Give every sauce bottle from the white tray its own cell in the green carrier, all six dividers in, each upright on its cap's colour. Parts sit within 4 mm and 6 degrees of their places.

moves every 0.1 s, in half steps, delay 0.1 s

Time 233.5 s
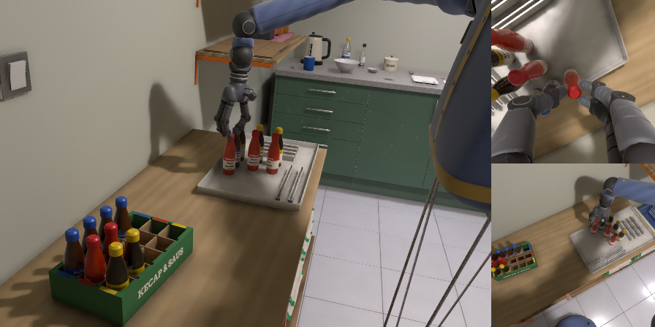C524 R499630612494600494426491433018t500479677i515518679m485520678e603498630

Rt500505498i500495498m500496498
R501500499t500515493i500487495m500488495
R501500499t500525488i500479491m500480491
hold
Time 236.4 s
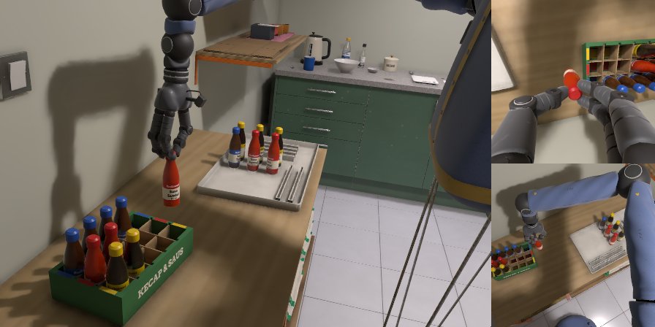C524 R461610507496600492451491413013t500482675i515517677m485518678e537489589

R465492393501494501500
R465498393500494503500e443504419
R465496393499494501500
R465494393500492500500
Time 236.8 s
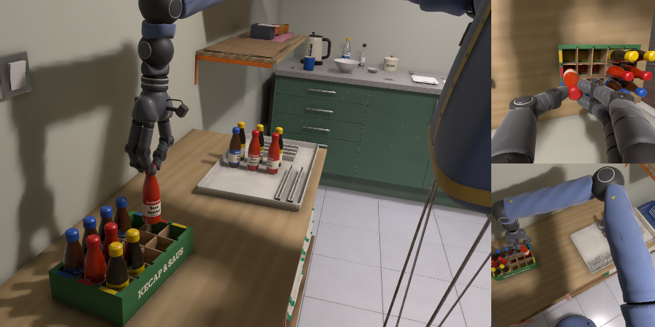C524 R452610485496600492456491411013t500482675i515517677m485518678e524490572

R467498396500492500500
R473496413499494501500
R482496437e475506444
R491496467500498503500e487496469
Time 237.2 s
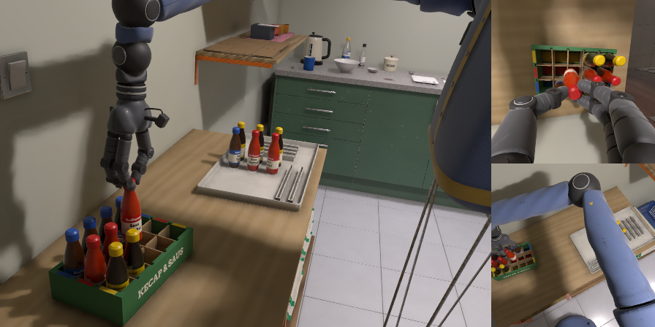C524 R445610465497600492460491409013t500482675i515517677m485518678e514492554

Re496498490
hold
hold
hold
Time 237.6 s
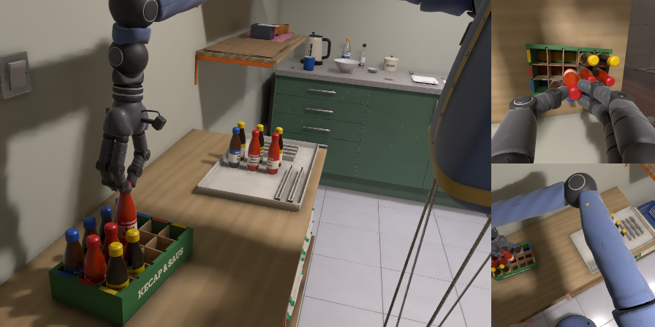C524 R444610463496600492461491408013t500482675i515517677m485518678e512491550

hold
R499498496
hold
hold
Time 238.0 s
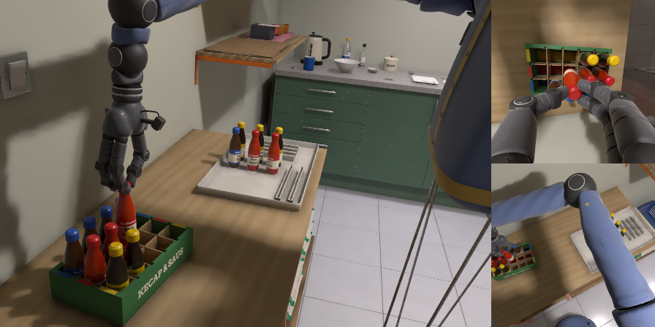C524 R444610462496600491461491408013t500482675i515517677m485518678e512491550

R503498497
hold
hold
R504512496
R506528494
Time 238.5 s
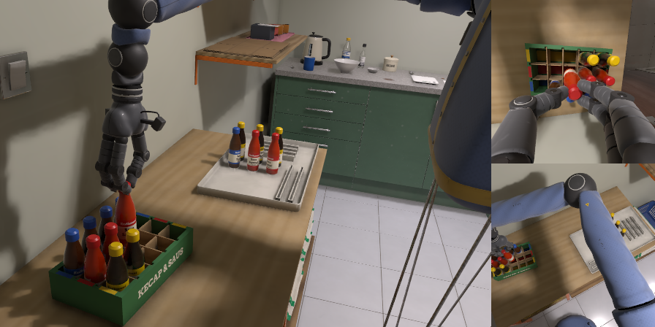C524 R444610462496600491461491408013t500482675i515517677m485518678e512492550

R504546496
R503556497
R503560497
R501552499
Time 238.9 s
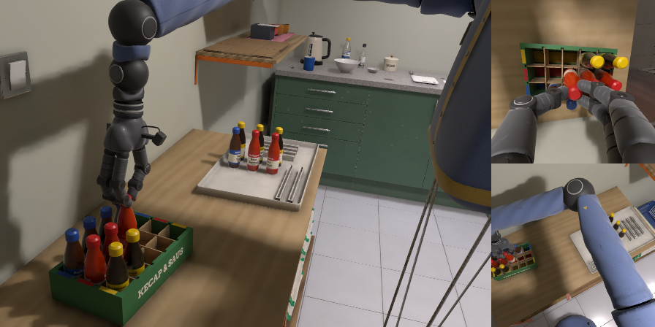C524 R445620462496600491461491408013t500482675i515517677m485518678e511498549

R503536497
R503520497t500519492i500484494m500483493
R502508496t500506498i500494498m500494498
R502502496t500499500i500501500m500501500e496502493
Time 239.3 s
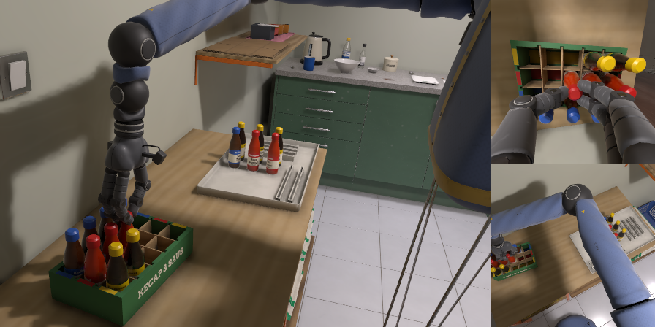C524 R445629462496600491461491408013t500482676i515517678m485518678e511504548

R503502497t500498500i500502500m500502500
Rt500497500i500503500m500503500
Rt500497500i500503500m500503500
Ri500503500
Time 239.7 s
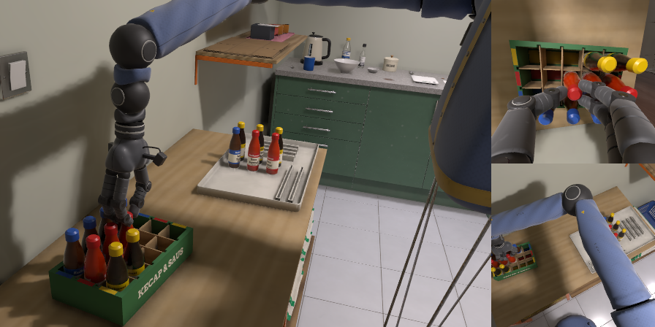C524 R445629462496600491461491408019t500478676i515519678m485521678e511504548

hold
Rt500499500i500503500m500501500
Rt500499500m500501500
R503496497t500498500
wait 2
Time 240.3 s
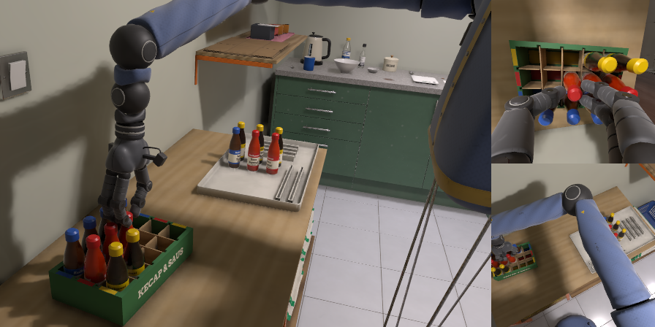C524 R445629462496600491461491408026t500475676i515523678m485523678e511504548

hold
R501472499
R506446503t500498500i500502500m500503500
R519440529500502500500
R535454558500506500500i500502500m500502500e529470563
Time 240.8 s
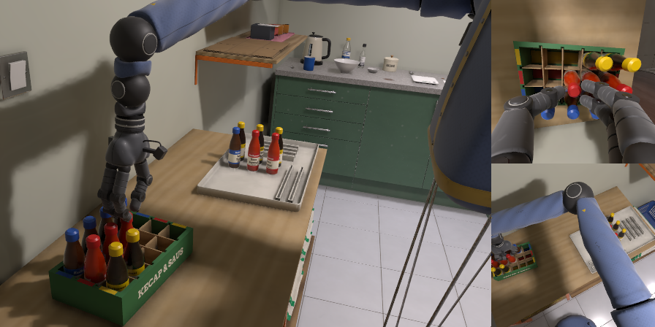C524 R445624463496600491461491408028t500474676i515524678m485524678e512501550

R549476581500508500500e539480579
R556492591501506499500
R557500592501506499500
R558504591500508497500
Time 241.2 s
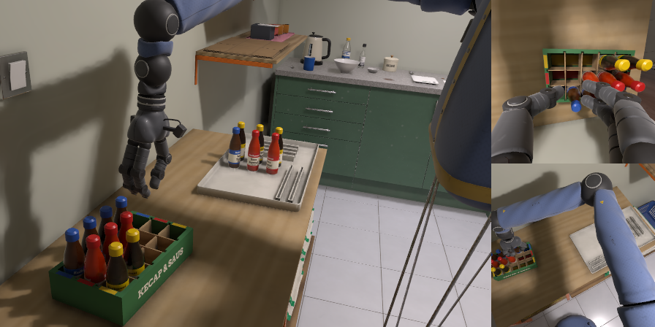C524 R455618479495600492457490410031t500473676i515526678m485526678e520495566

R556498591500508500500e560498584
R557500592501508499500e561496579
R557500592501508499500e564500577
R557500592500508497500e569498575
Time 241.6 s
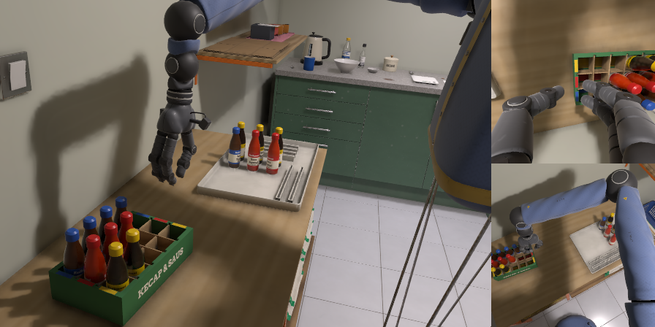C524 R467619499495600492452491413031t500473676i515526678m485526678e533495585

R557502592500506497500e574498578
R557502592500506500500e579502574
R557498592500508500500e580498567
R560502592501508499500e582506563
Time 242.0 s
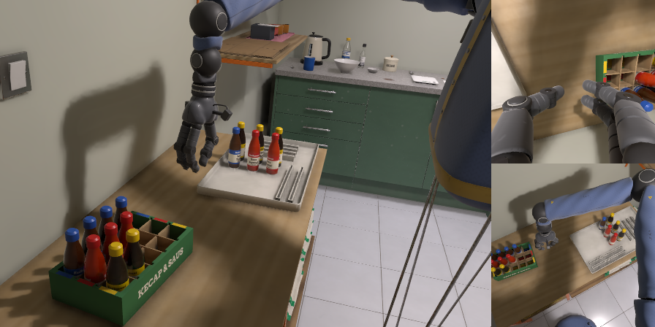C524 R479619519494600492447490416031t500473676i515526678m485526678e550494602

R557498592501508499500e585504560
R556498591501508499500e586496559
R558502591501506499500
R557498592501506499500
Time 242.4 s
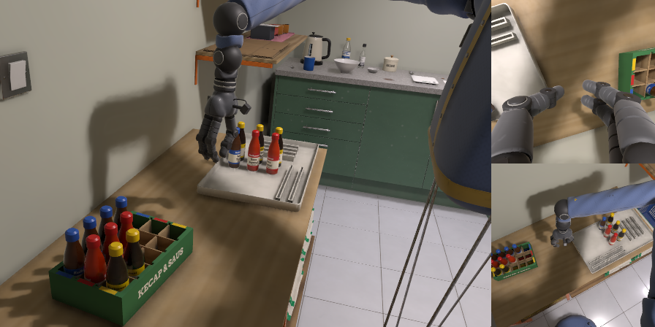C524 R492620540494600492442491419031t500473676i515526678m485526678e569494615

R560504592501508499500
R557498592500508500500e599502544
R557500592500508500500e597496538
R557500592501508499500
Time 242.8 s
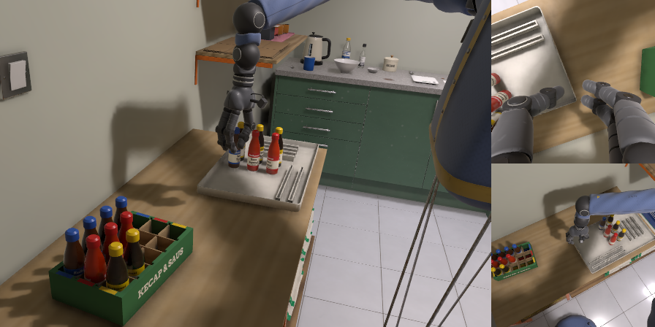C524 R504621560494600493438491422031t500473676i515526678m485526678e590495626

R557498592501508499500
R558500591501508499500
R557500592501508499500e591506521
R557500592500508500500e589506515
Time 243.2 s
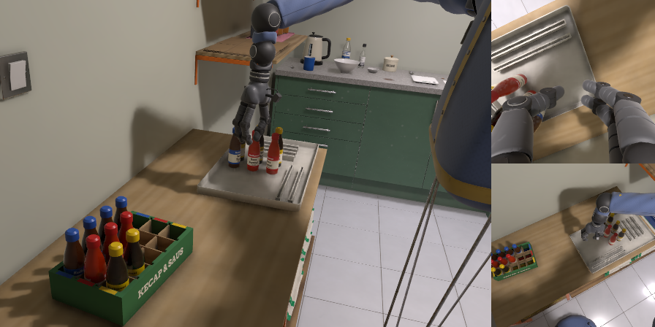C524 R517621581494600493433491426031t500473676i515526678m485526678e611496632

R557498592500506500500e589508512
R558498591501506499500e585504511
R557500589501508499500
R554498586503508500500
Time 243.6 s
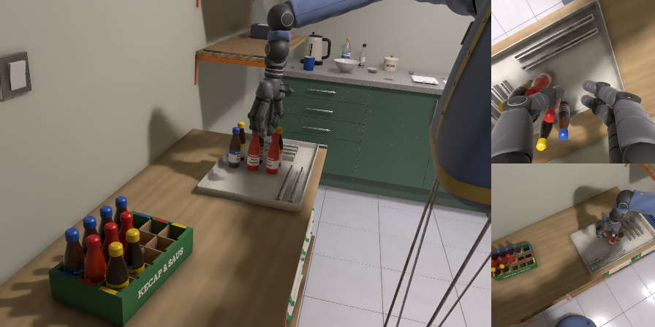C524 R529622601494600493430491429031t500473676i515526678m485526678e631496635

R546500572503506500500
R535498552500504500500
R518498527
hold
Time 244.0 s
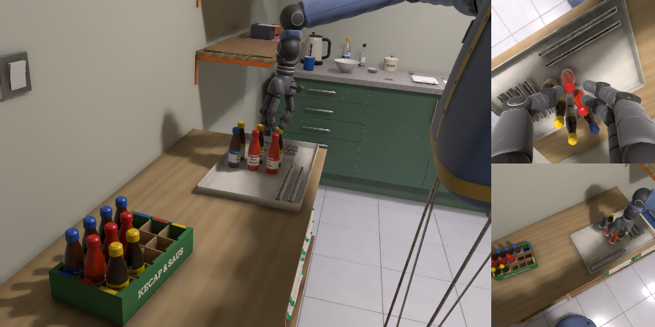C524 R539622617493600493427491433031t500473676i515526678m485526678e645498635

R499496496503502500500
hold
hold
R501510499500498500500
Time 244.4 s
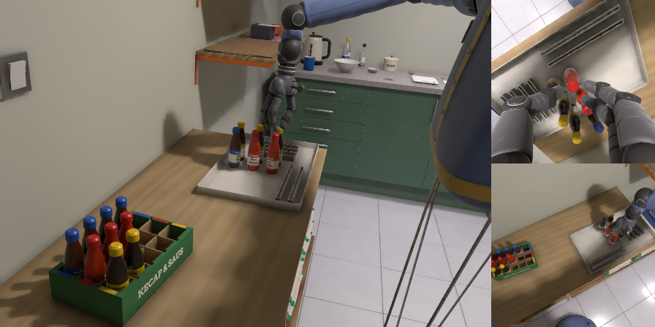C524 R539622618493600494426491433031t500473676i515526678m485526678e646499635

R500524500t500503500i500496500m500496500
R499530499t500504500m500495500
R499526499i500496500m500495500
R500520497t500504500i500496500m500495500
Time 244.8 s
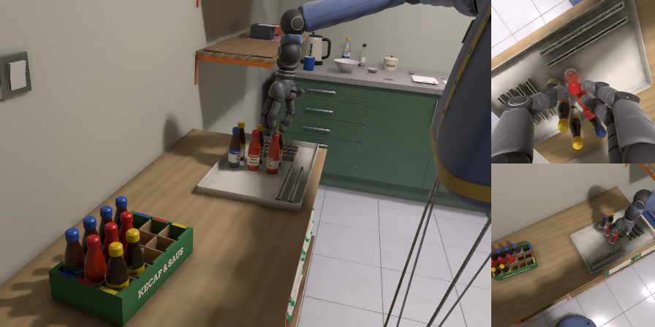C524 R539627619494600494426491433026t500475676i515523678m485523678e644500635

R502512496i500496500m500495500
R503506494t500504500i500495500m500495500
R503502497t500500501i500500501m500495500
Rt500508497i500493497m500493497e492494500
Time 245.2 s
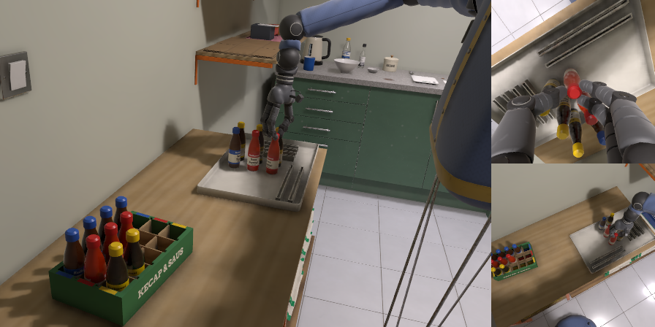C524 R539631619494600494426491433018t500479676i515520678m485518678e643501635

Rt500519492i500485494m500486494
Rt500523489i500482492m500484492
Rt500518492i500486495m500488495
R502492496t500519492i500485494m500487495
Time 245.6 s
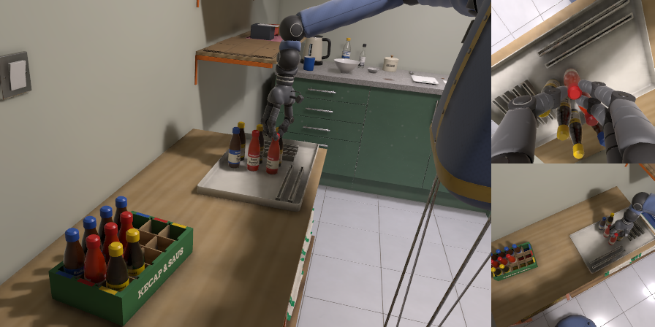C524 R539631619494600494426491433014t500481675i515518677m485516677e642500635

R502470496i500484494m500486495
R499444493
R485432473500498500500t500522490i500482493m500483493
R473436448501494499500t500524489i500480492m500482492e469478499
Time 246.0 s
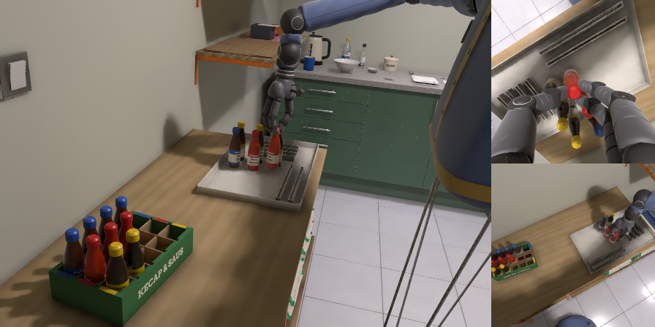C524 R539624618493600494427491433014t500481675i515518677m485516677e644499635

R455452424501492499500t500526488i500479492m500481492e441476498
R444472409500490500500e424486495
R442484404499490499500i500478491e418488495
R443484405499490499500e415488492
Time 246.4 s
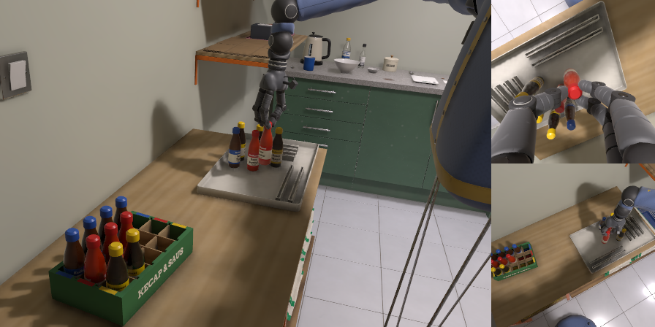C524 R528616602494600494431491428013t500481675i515518678m485516677e634495635

R445482404500488500500e415486489
R446484402500488500500e410492483
R446482402499490501500e411496479
R445484404499490501500e412492476
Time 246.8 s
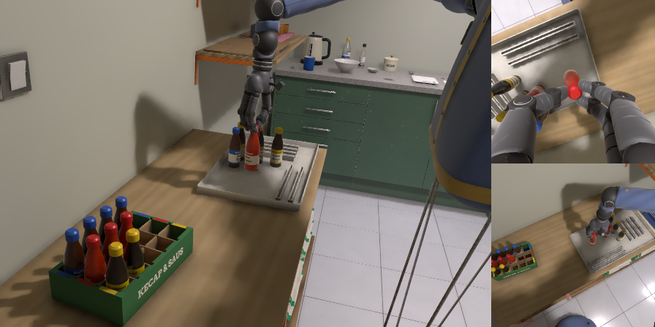C524 R516613582495600494437492423013t500481675i515518678m485516677e614492632

R445486404499490501500e406492471
R443486402500490500500e407494469
R443488402500492500500e405496463
R445492404499492501500e409500459
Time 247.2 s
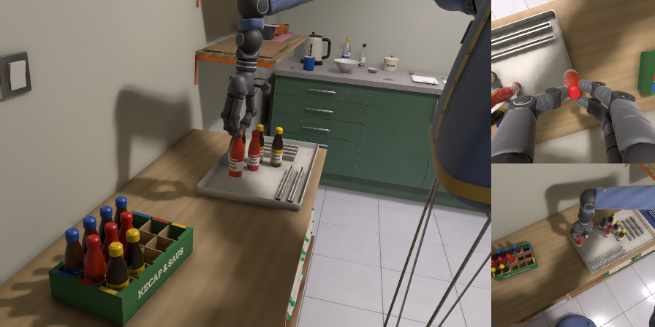C524 R503611561495600493443492418013t500481675i515518678m485516677e592489626

R443490402499492501500e413496458
R446494402499492501500e409504451
R443492402499494501500e412502448
R443496402499494501500e412502442
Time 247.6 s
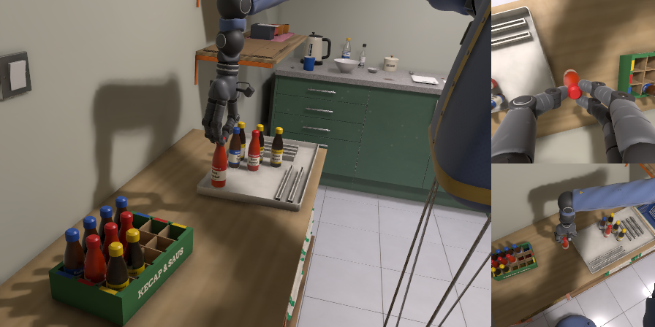C524 R491610541496600493448492415013t500481675i515518678m485516677e572489616

R446500402500494500500
R443492402500494503500
R446496402499494501500e424506437
R445496404499492501500e424506431
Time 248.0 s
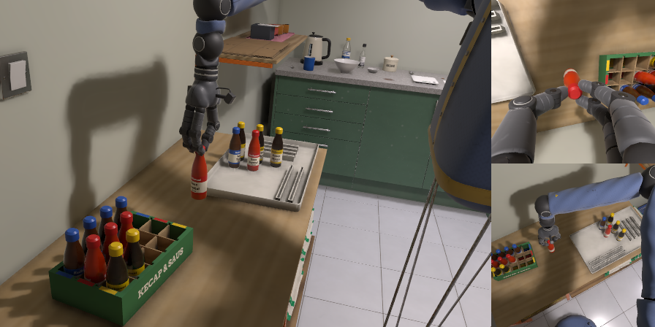C524 R478610520496600492451491413013t500481675i515518678m485516677e552489603

R445496404500492500500e426506427
R445496401501494501500e428508424
R445496401500494503500e433506420
R445494404499494501500e437506419
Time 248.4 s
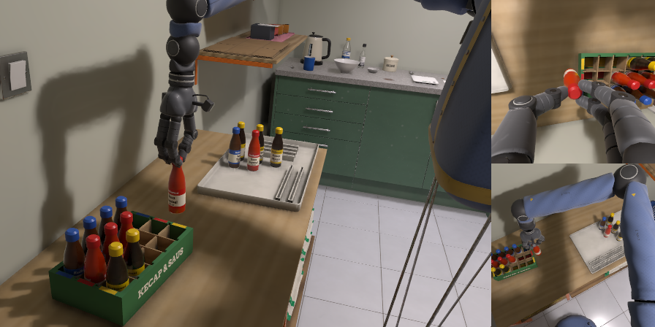C524 R465610500497600492456492411013t500481675i515518678m485516677e535490587

R446496405499494501500e440512416
R447494407500494503500e444506415
R457498422500494503500
R469496441
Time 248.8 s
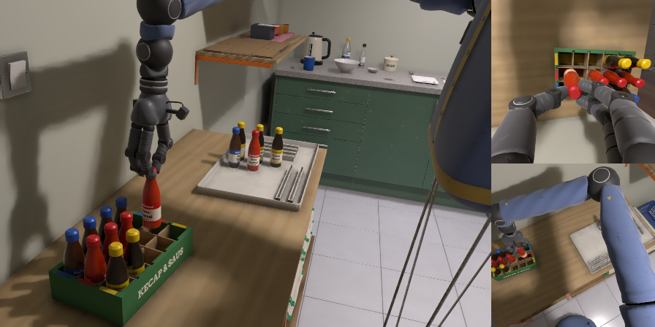C524 R453610480497600492460491409013t500481675i515518678m485516677e522490568

R485496470
hold
R503496500
hold
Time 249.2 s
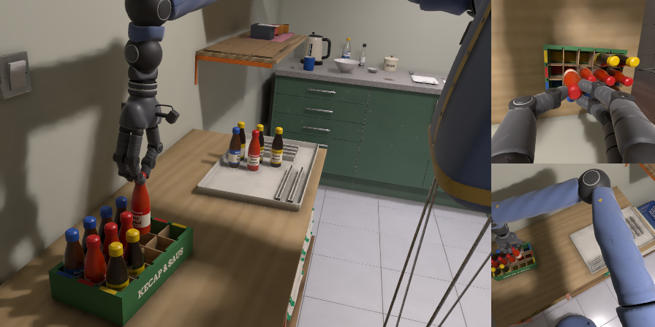C524 R450610475496600492461491408013t500481675i515518678m485516677e518491561

R502500496
R500514494500498497500
R500530494
R500544494
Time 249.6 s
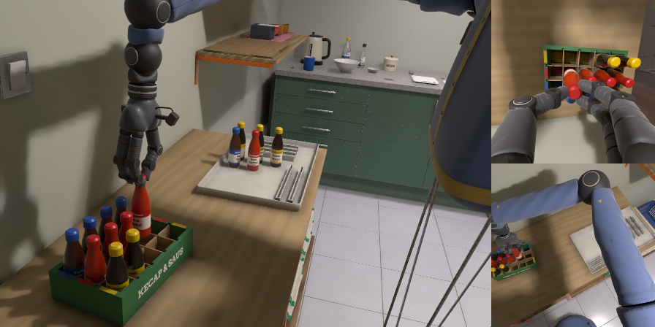C524 R450613475497600492462491408013t500481675i515518678m485516677e517492561

R502554496
R504556499e494538494
R503550500e493530493
R500534497
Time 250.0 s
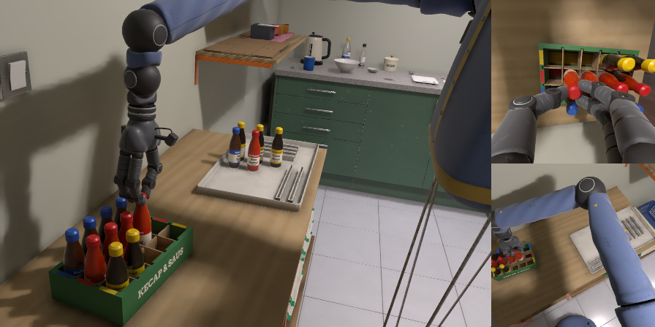C524 R449624475498600492462491408013t500481675i515518678m485516677e516499559

R502522496t500519491i500483493m500485494
R501506499t500507497i500494498m500495498
R504502499t500499500i500501500m500501500
R501498499t500498500i500502500m500502500
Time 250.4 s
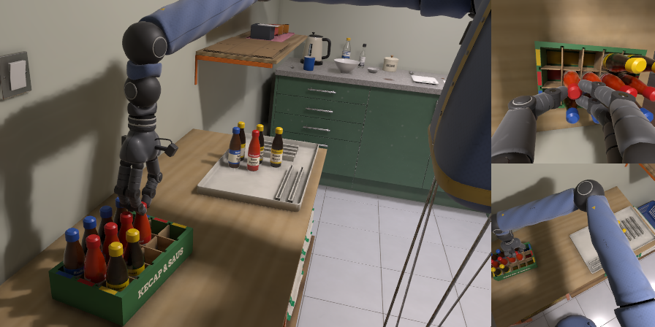C524 R449629475498600492462491408015t500480675i515519678m485516677e516502559

Rt500497500i500503500m500503500
Ri500503500m500503500
Rt500498500
Rt500501500
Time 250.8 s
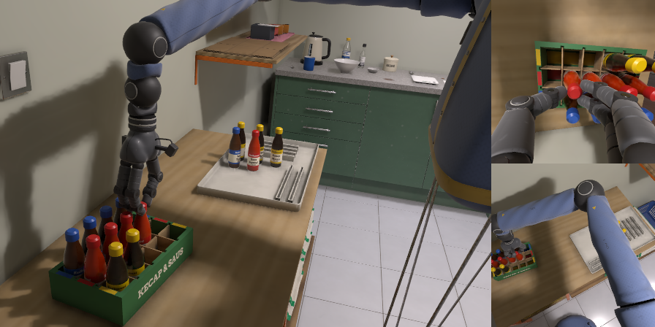C524 R449629475497600492462491408021t500477676i515522678m485520678e516503559

Rt500501500i500501500m500503500
R503484497t500499500m500503500
R503460497t500498501i500501500m500503500
R510446513500502500500t500495501i500503500m500504500
R522446540500504500500
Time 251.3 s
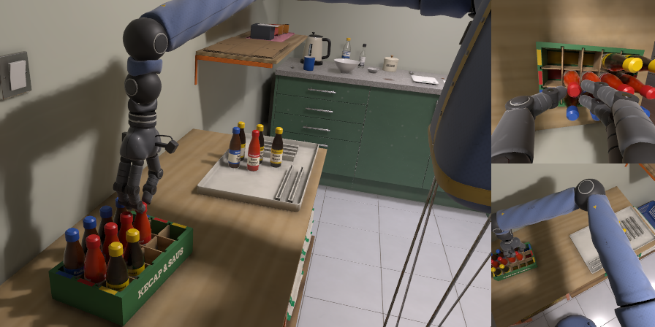C524 R449626475497600492462491408024t500477676i515523678m485523678e516501559

R534462567500506500500e537476562
R541482587501508499500e545482573
R547498593501508499500e550496576
R547502593500508500500e559500582
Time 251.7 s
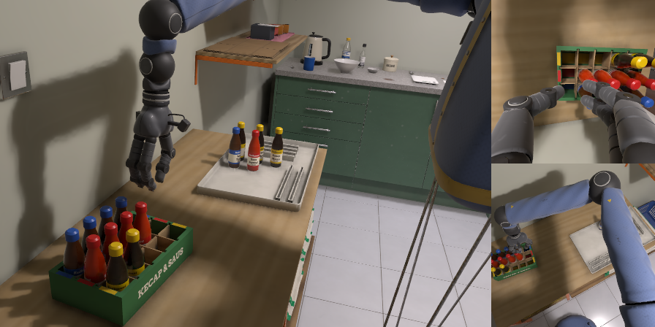C524 R456618488497600492458491410031t500473677i515526678m485526678e524495573

R547502593500508500500
R547500593500508497500
R547500593500508497500
R547500593501508499500e566500567
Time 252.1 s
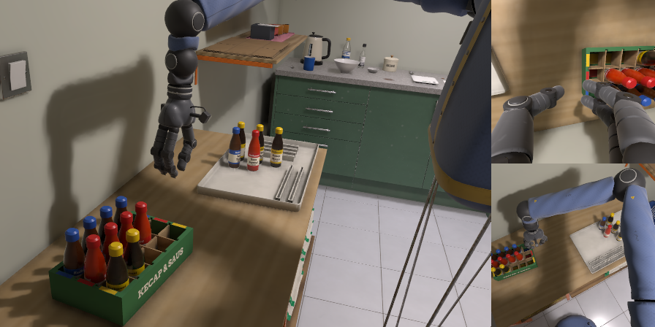C524 R466619509496600492452491412031t500473677i515526678m485526678e538495590

R548500595501508501500e572492567
R547500593500508500500
R547500596501508499500
R548502595501508499500
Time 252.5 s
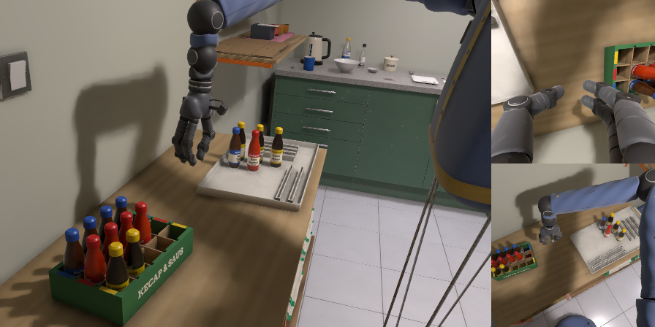C524 R476619530495600492447491416031t500473677i515526678m485526678e554494605

R546500595500508500500e576496552
R547500593500508500500e579498549
R547498593501508499500e581504547
R548500595501508499500e578504542
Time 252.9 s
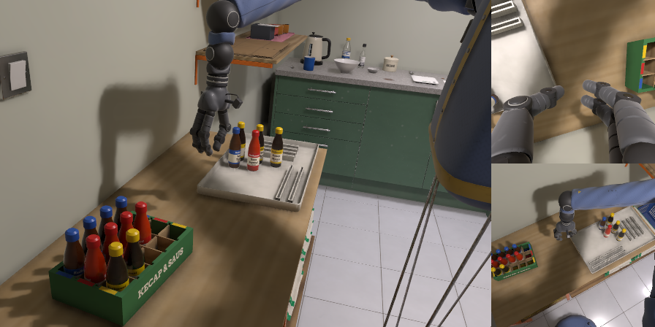C524 R486620551495600492442491419031t500473677i515526678m485526678e571493617

R546496595503510500500e577500537
R547502593501510499500e578502536
R547500593500508500500e581506533
R546498595500508500500e581506531
